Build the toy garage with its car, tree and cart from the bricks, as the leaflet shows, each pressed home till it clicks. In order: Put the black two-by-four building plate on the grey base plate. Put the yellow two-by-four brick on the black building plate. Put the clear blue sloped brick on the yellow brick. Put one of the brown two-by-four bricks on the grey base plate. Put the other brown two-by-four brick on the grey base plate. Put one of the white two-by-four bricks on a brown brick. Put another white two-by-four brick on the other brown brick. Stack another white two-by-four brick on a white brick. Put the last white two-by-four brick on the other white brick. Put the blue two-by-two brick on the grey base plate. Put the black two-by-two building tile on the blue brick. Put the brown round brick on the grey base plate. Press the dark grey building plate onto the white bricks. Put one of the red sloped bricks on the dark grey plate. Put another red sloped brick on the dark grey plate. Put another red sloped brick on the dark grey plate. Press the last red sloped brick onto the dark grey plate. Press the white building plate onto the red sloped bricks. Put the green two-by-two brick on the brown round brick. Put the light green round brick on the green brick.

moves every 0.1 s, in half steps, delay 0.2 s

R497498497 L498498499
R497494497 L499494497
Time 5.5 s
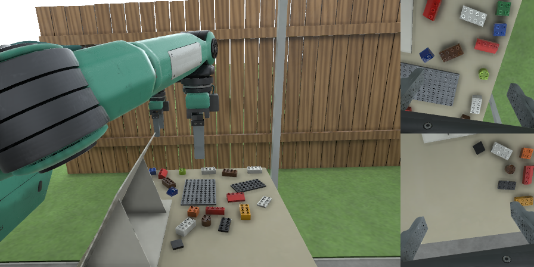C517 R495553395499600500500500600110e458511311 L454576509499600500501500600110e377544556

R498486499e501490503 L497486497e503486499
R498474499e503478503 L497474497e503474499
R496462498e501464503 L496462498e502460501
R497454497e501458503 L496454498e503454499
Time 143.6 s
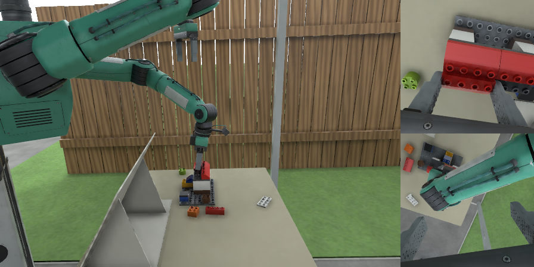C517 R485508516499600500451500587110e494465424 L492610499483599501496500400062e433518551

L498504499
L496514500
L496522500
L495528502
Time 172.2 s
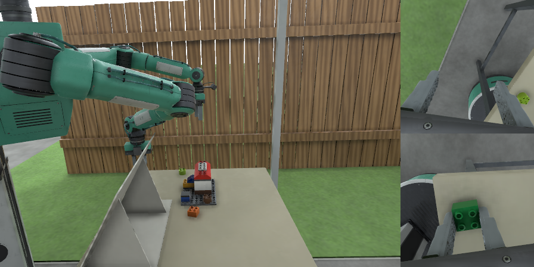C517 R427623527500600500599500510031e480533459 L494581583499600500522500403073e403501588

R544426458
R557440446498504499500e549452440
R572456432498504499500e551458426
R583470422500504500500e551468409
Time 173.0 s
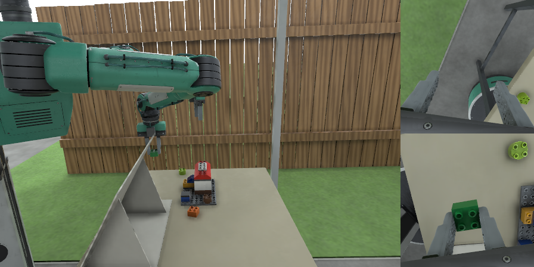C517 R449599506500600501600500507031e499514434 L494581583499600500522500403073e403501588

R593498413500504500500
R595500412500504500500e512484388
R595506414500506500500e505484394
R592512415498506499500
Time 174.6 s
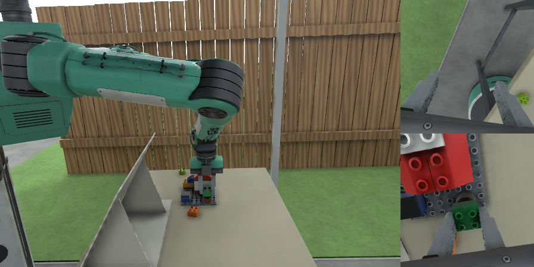C517 R499620461500600500600500497031e504517381 L494581583499600500522500403073e403501588

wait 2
R497498501
hold
R497498501
hold
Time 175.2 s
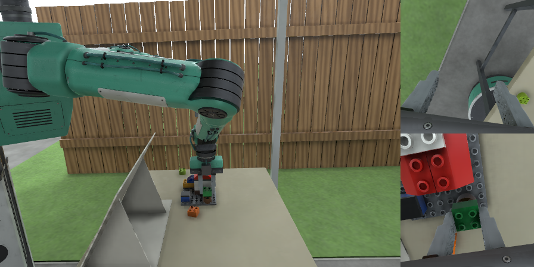C517 R499620462500600500600500497031e504517382 L494581583499600500522500403073e403501588

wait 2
R498502499
R498506499
R498510499
R498510499
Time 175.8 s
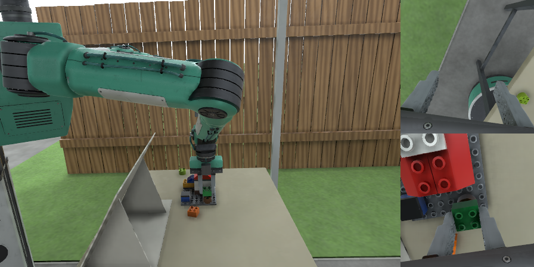C517 R499620462500600500600500497031e504517382 L494581583499600500522500403073e403501588

R497502497
R497496497
R499502497
R498510499
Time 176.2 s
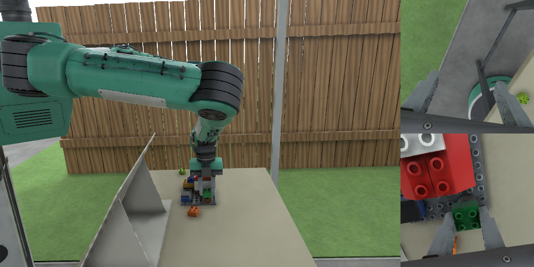C517 R499621462500600500600500498031e503518382 L494581583499600500522500403073e403501588

R498514499
R498516499
hold
hold
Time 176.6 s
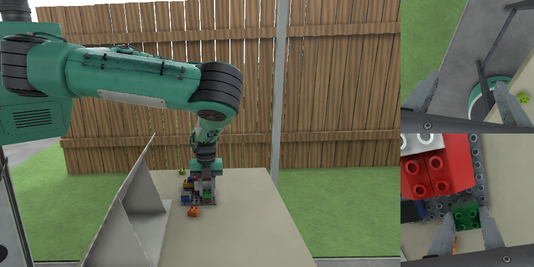C517 R499622462500600500600500498031e503519382 L494581583500600500522500403073e403501588

R496506498
R496500498500500500510
hold
hold
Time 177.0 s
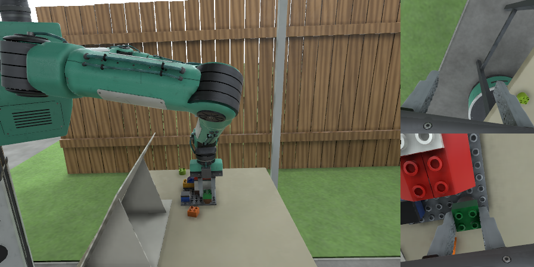C517 R499622462500600500600500498031e503519383 L494581583499600500522500403073e403501587

hold
R498494499
R500482500
R499466502
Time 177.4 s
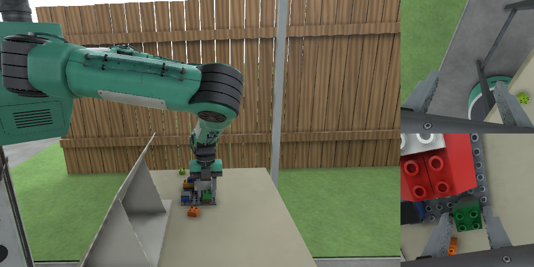C517 R499623462500600500600500498041e503519382 L494581583499600500522500403073e403501588

R495440507
R489418517
R480414542500498500500e508460527
R470426567500496500507e511464557
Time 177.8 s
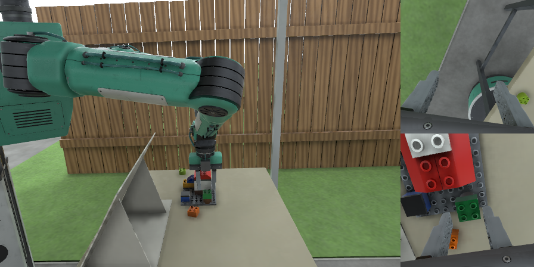C517 R499611464500600500600500498041e504514381 L494581583499600500522500403073e403501588

R459446593500494500500
R454464611498492499500
R450480620500492500500
R446492623500492500500
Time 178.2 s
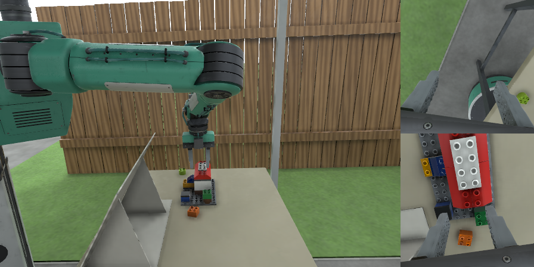C517 R492600478500600500600500501048e505509391 L494581583499600500522500403073e403501588

R444504622500492500500e482514631
R446512618501492498500
R453526606503494499500
R459540591502494501500
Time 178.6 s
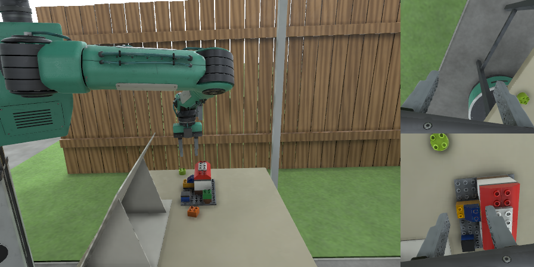C517 R480600507500600499600500508048e502512424 L494581583499600500522500402073e403502588

R471560570
R478572552
R488572530501498498500
R495560511
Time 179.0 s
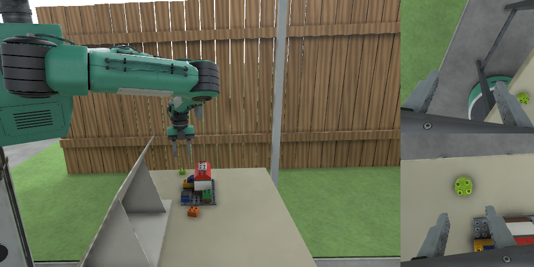C517 R474610523500600499599500510048e497518438 L494581583499600500522500402073e403502588

R498540499
R500522496
R502508496
hold
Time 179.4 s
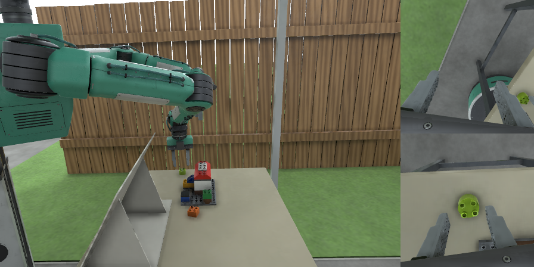C517 R473621526500600499599500511048e492527443 L494581583499600500522500403073e403502588

hold
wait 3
R500498496
hold
R500498496
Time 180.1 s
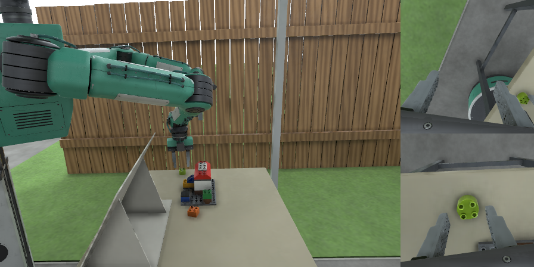C517 R473622525500600500599500511048e492528443 L494581583499600500522500403073e403502588

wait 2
R501510498
R501524498
R499530497
R499526497502498501500
